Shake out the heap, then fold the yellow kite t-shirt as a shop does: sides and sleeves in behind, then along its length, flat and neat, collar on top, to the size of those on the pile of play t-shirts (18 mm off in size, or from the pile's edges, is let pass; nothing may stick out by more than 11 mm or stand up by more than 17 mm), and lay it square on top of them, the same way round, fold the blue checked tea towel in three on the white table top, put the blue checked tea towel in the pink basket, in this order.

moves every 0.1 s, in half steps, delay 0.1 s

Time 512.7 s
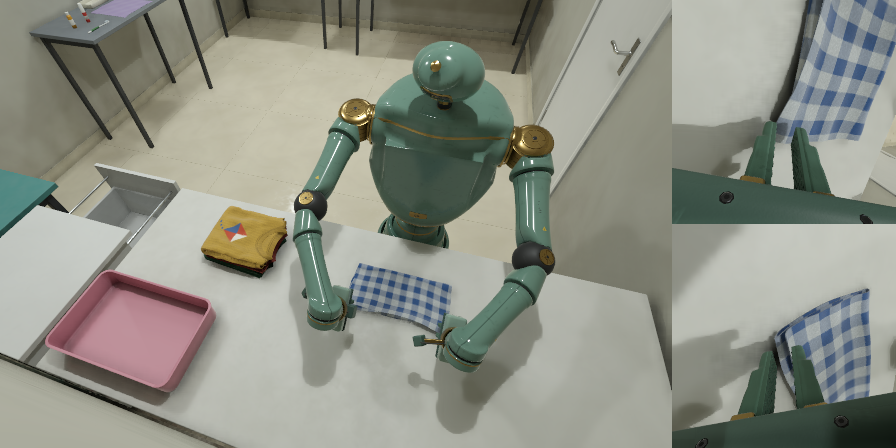C551 R502735360528586542526451583017e477676408 L565734342502586551526451583017e617682364

R498488497480500507503 L496488495481502504503
R499484498480500507500 L499482496478502504500
R500478497480500507500 L500478497478500504500
R500474497479500508500 L500474497479500505500
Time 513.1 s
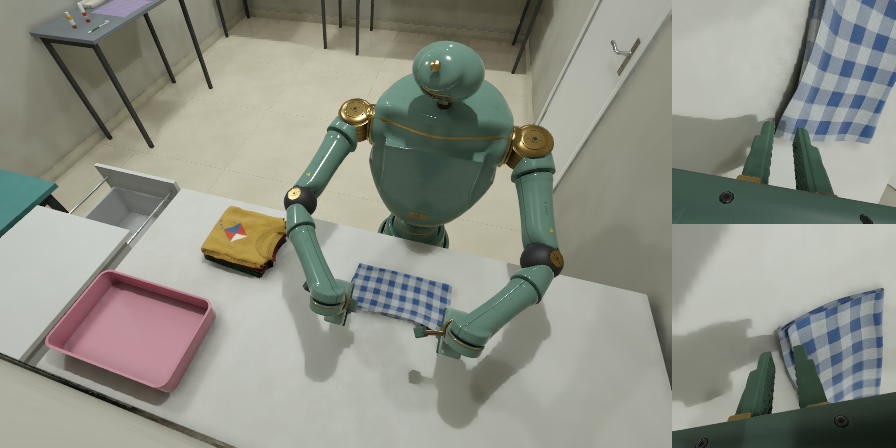C551 R502731359522593529529465589020e469676412 L565731340499593536528466590020e624683364

R499470498479500508504 L499472498479502505504
R500466500482500509500 L498468501479502505500
R501468502483500508500 L498468501481500504500
R501480502488498504500 L502478499488500501500
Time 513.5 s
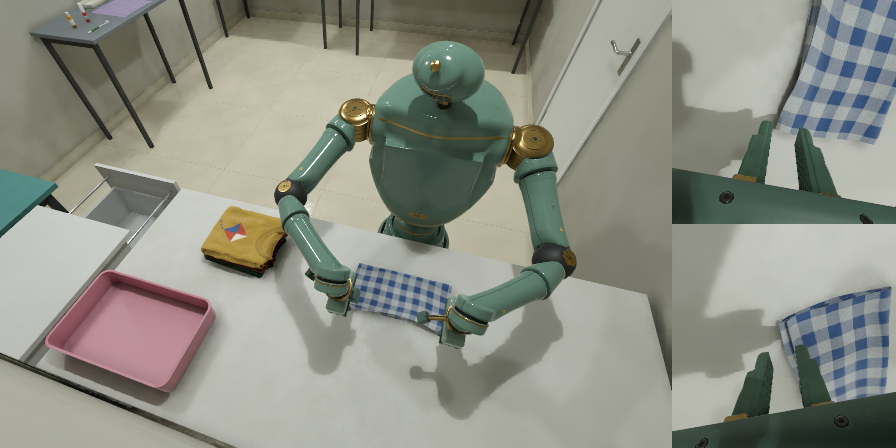C551 R502725359516598515530481593024e463673416 L565724340495598521530481594024e630682364

hold
R500498500 L501500502500500500500
hold
R501498502
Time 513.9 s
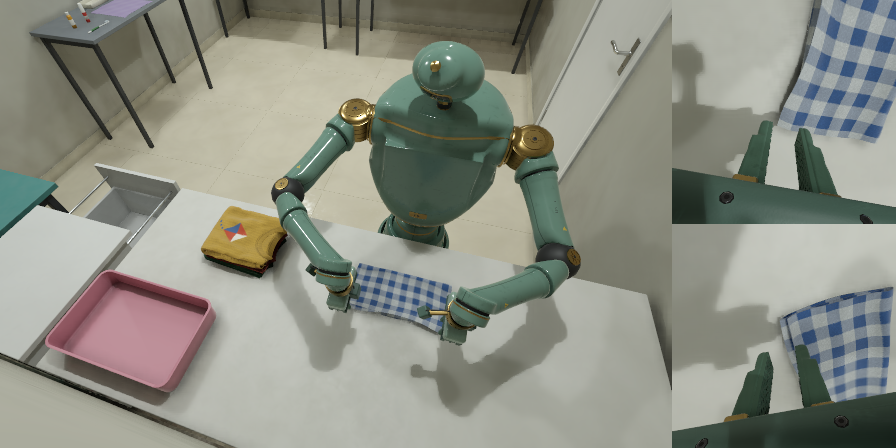C551 R502724359515598513530483594024e462673417 L565723340495598519530483594024e630682363

hold
B492500500
B479500500
B466500500
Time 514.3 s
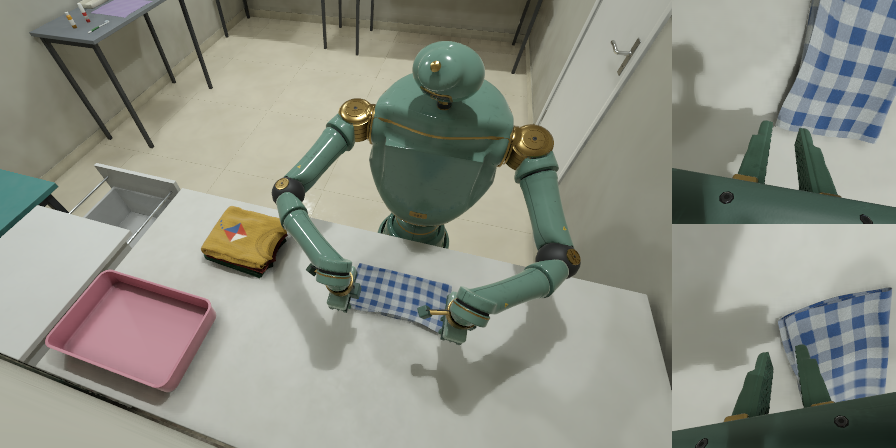C551 R503725362516598514530482594024e464673421 L566724343496598520530482594024e632682367

B454499500
B445499500
B442499500
B443499500
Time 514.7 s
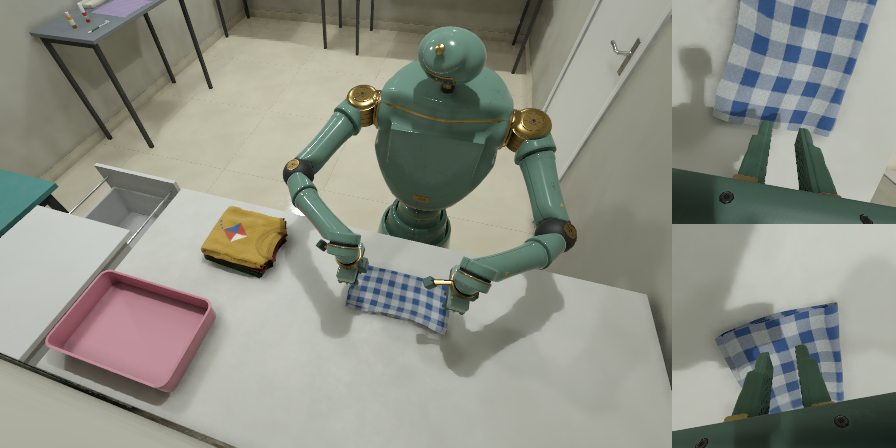C551 R510724384515598513530483594024e470673442 L573723365495598519530483594024e638682389

B446500500
B454500500
B467499500
L498502497 B481499500
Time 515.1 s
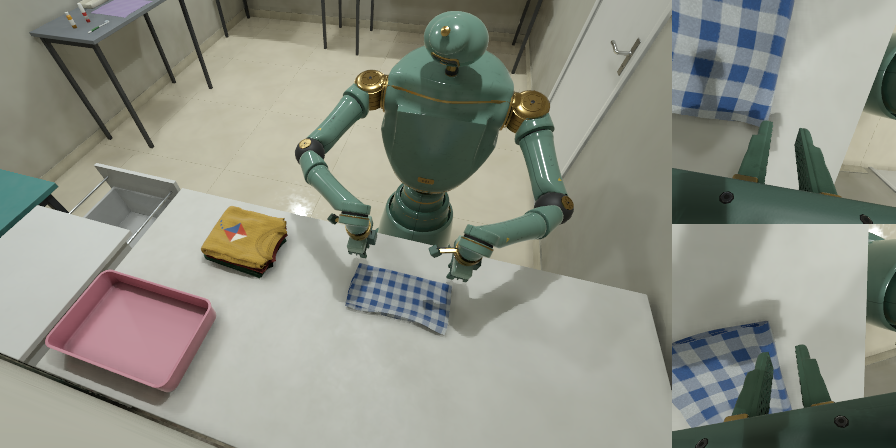C551 R516723403515598513530483594024e476673461 L579723384495598519530483594024e644682407

hold
hold
hold
hold
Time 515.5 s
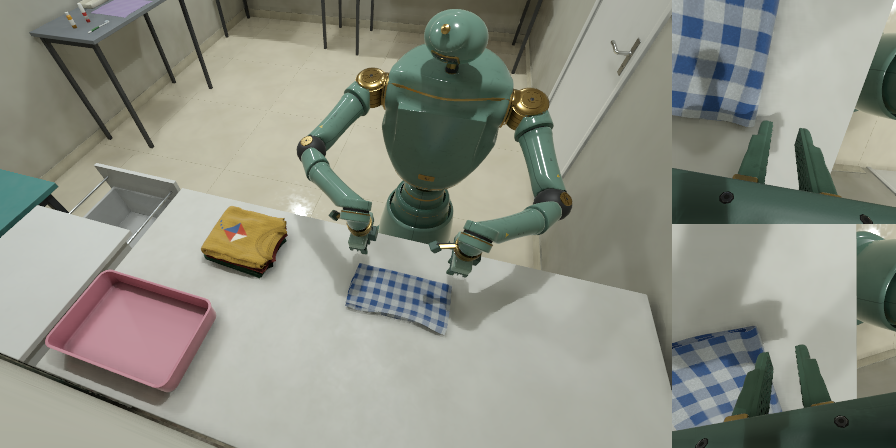C551 R516724404515598513530483594024e477673462 L579724385495598519530483594024e644682409

hold
hold
R500508483488500504495 L492508483487500502495
R498518467477500509491 L485518469476500505491
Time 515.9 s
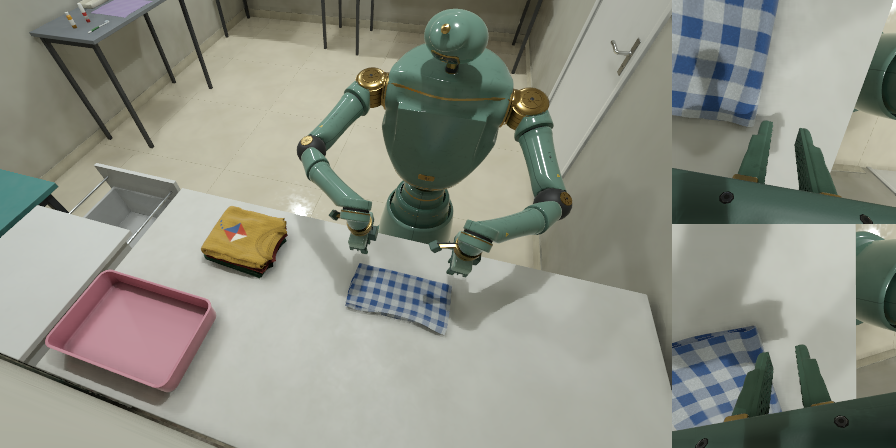C551 R516725403514598510530486594022e477674462 L578724384495599516530486594019e644683409

R497522462472502513500 L482522466470502507500
R497520462471502511495 L482520466470502507495
R497518465471502511500 L483518468470500507500
R496518468471502511500 L486518471470500507500
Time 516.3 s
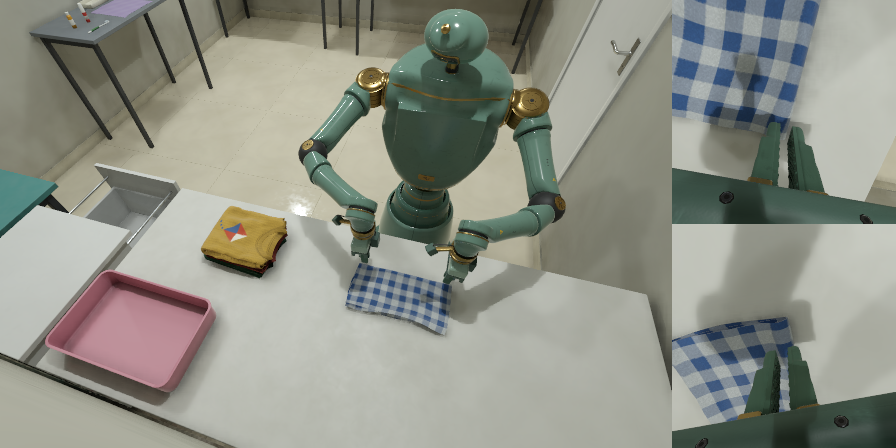C551 R515729395505599490531508595010e478678463 L574729376490599495530508595010e643689412

R497518472471500511500 L487518475469502508500
R497518475471500511490 L488516477468502507490
R497516480471502511500 L490516480469500505500
R500514483473502510500 L492516483472500506500
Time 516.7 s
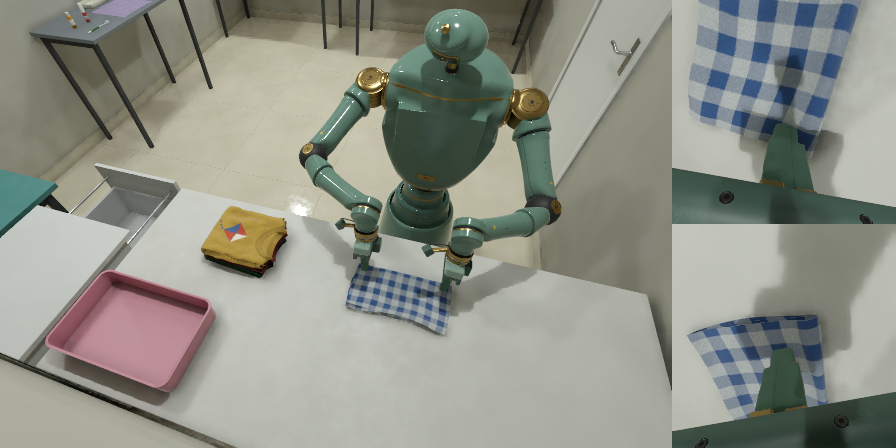C551 R514733389496595470530530591000e477683466 L572733371485595474530530591000e645694415

R502514489480500507500 L494516489479500505500
R501514494489500506500 L496514495490500503500
R499514496495502504500 L496514498493500500500
R502514496497502502500 L496514498
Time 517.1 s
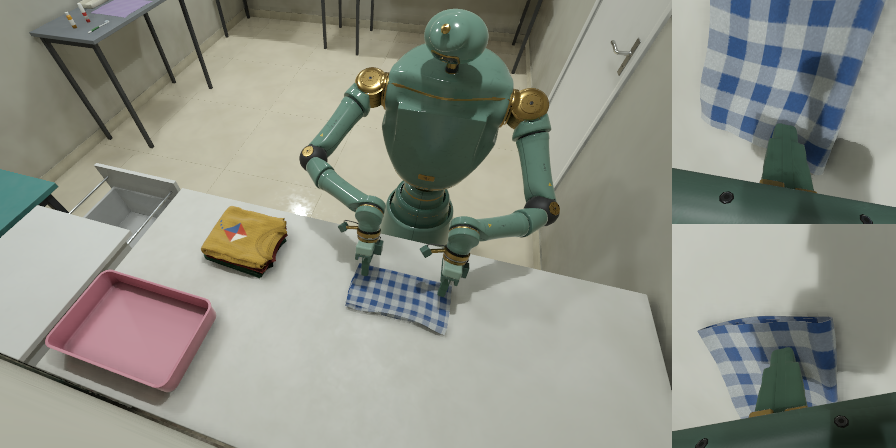C551 R514736387492592461529540587000e477686467 L571736369483592464529540587000e646698417

R500514497497500502500 L498514497496500501500
R500514500495500504500 L499512498496500501500
L500506500
hold
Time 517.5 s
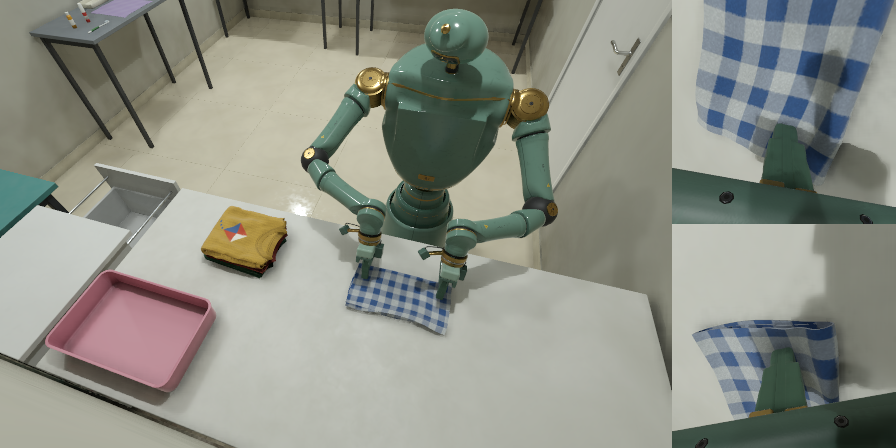C551 R514739387490590459528543586000e478688468 L570738369483591461529542586000e646699418

hold
R500502500
hold
R501502502 L500504503
R502502503 L501504504
R503502508 L502504509
R504502512 L504504512
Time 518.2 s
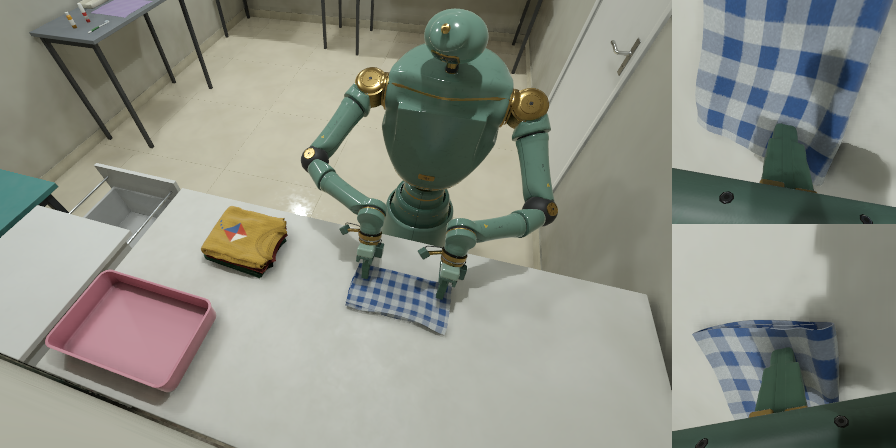C551 R514739387490590458528543586000e478688468 L570738369483590461529542586000e646699418

R505502516 L506504515
R504502519 L507504520
R507502522 L508504524
R509502526 L509504526
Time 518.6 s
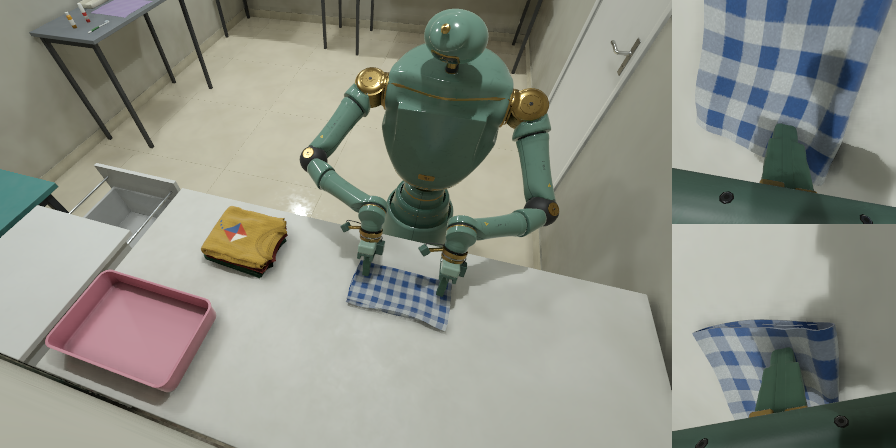C551 R515739390490590458528543586000e476688470 L571738373483590461529543586000e649700419

R510502530 L510504527
R509502528 L510504527
R504502519 L507504520
R503502508502500499500
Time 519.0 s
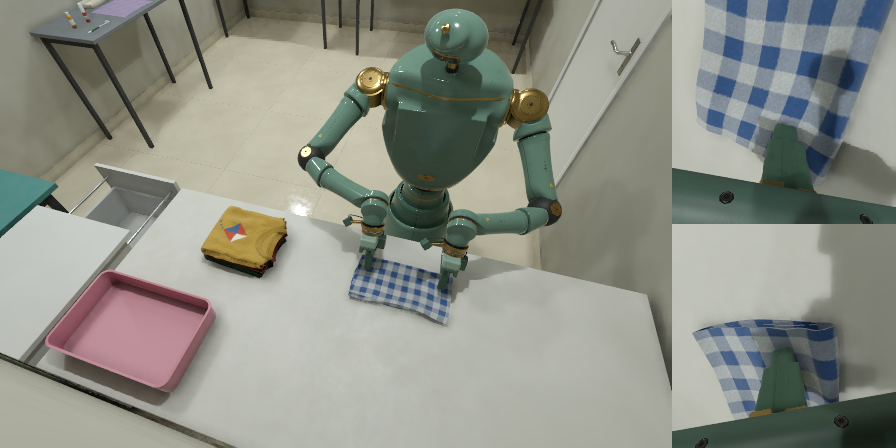C551 R517739396490590458528543586000e474689472 L573738378483590461529543586000e651701420

R501502502
hold
R501502502 L502504503
R503502508 L504504509
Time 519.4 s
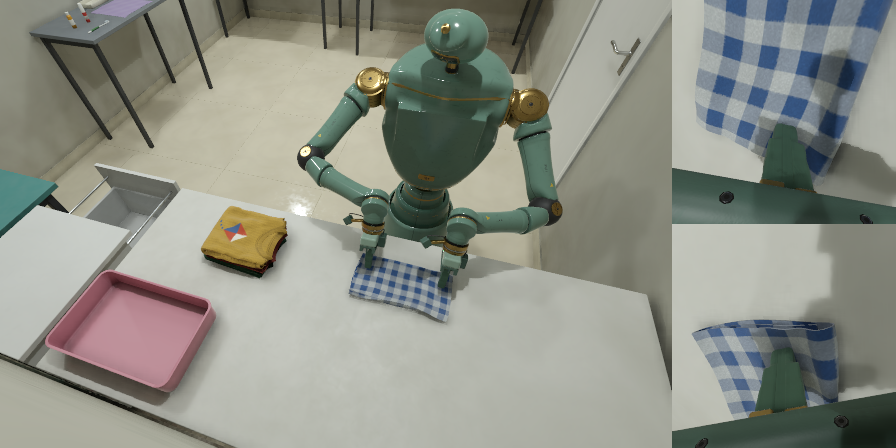C551 R517739396490590459528543586000e474689472 L573738378483590461529543586000e651701420

R505502516 L505504516
R505502521 L507504522
R507502522 L508504524
R509502526 L510504527e510512510
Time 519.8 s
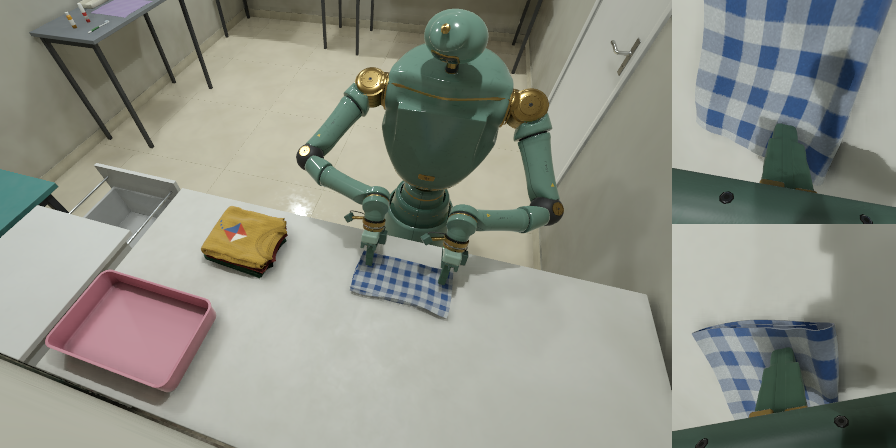C551 R519739400490590458529543586000e473689473 L575738382483590461529543586000e653702421

R510502530 L510504530
R509502533 L511504532
R509502533 L511504532
R511502534 L512504533
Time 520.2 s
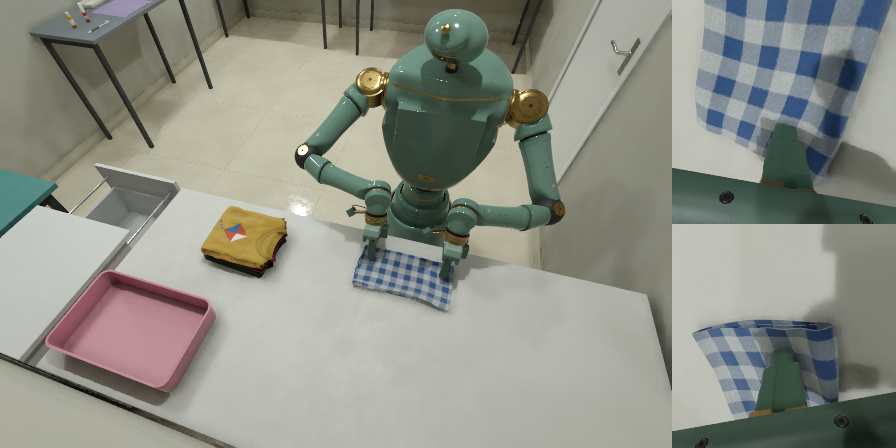C551 R521739406490590458529543586000e472690476 L577738388483590461529543586000e656704423

R511502534 L513504535
R511502534 L512504536
R511502534 L512504536
R512502536 L513504538
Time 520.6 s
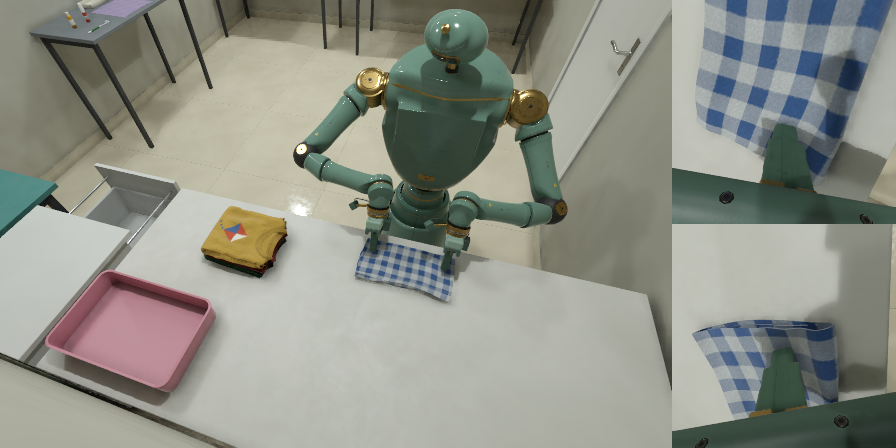C551 R523739413490590458529543586000e470691478 L579738396483590461529543586000e659705424

R512502536 L512504536
R511502534 L511504534
R509502533 L512504533
R508502531 L512504533
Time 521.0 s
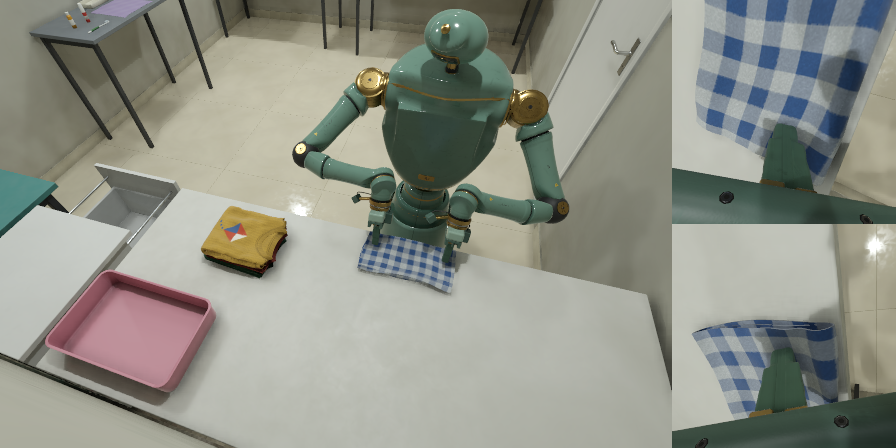C551 R525739420490590458528543586000e469692480 L581738403483590461529543586000e661706426

R510502530 L511504532
R510502527 L509504528
R509502526 L509502526
R507502522 L509504523
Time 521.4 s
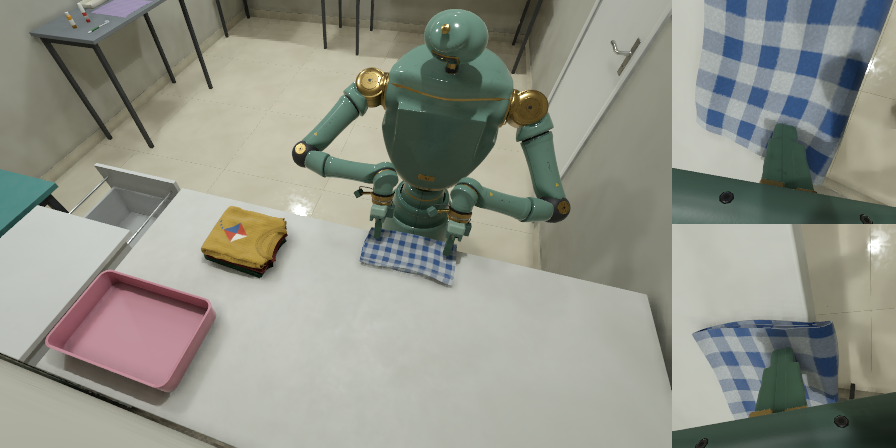C551 R527739426490590458528543586000e469692481 L583738408483590461529543586000e663707427

R504502519 L507504520
R503502510
R501502504
hold
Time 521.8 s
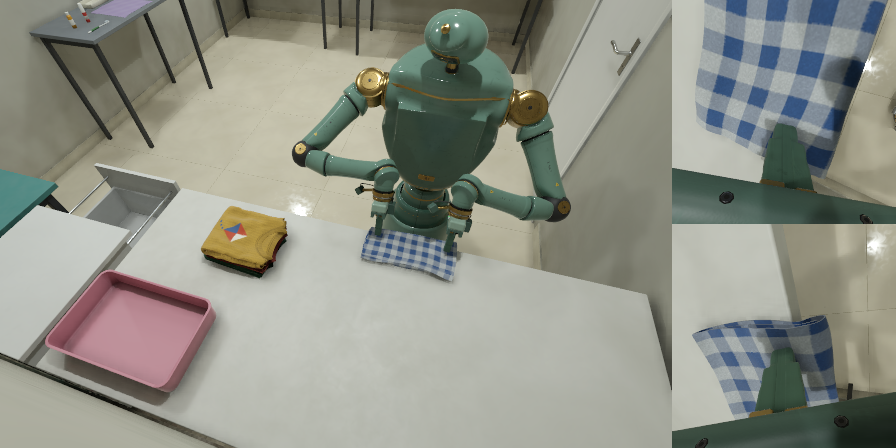C551 R528739428490590458528543586000e469693482 L584738411483590461529543586000e664707428

hold
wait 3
R501492502493500500500 L501494502492500503500
R500484503485500504500 L501486502486500505500
R498482504482500503500 L501482504483502508500
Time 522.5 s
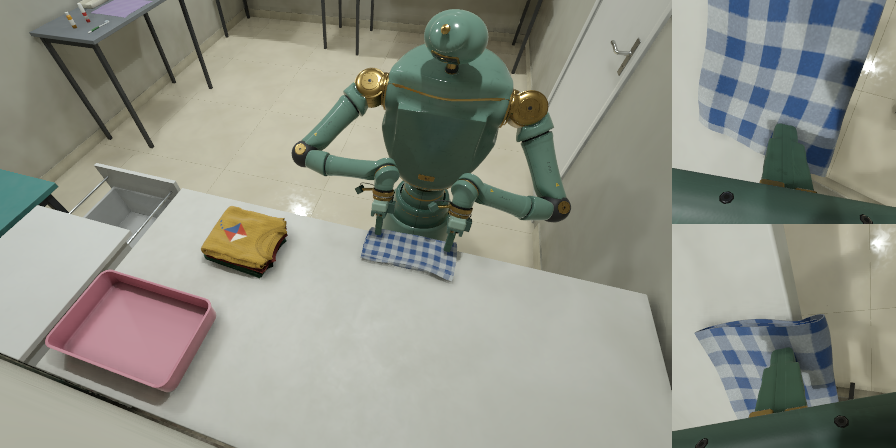C551 R528738428489588454528548583000e468693483 L584737411481588456528547584000e664707429

R498486504481498504514 L502486506482502509514
R499490506476498505508 L504492505477500509508
R500492507470500507497 L504494505473502510504
R500494510467500509500 L506494508468502511500
